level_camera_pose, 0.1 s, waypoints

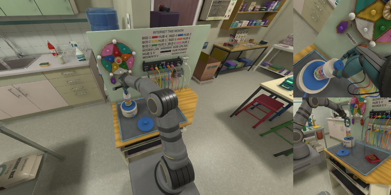R -164 504 590, 0 100 3, -27 -3 96, 26, tips 13 13 105, 13 67 106, 5 37 58. Base. Head -18 44. Camera 766, 0 69 72, 100 0 0
R459626398500600503473497596026t500500500i500500500m500500500 B500500500 E500500

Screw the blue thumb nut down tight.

R460625398498600504438495579028t500499500m500500502 B500501500 E501500
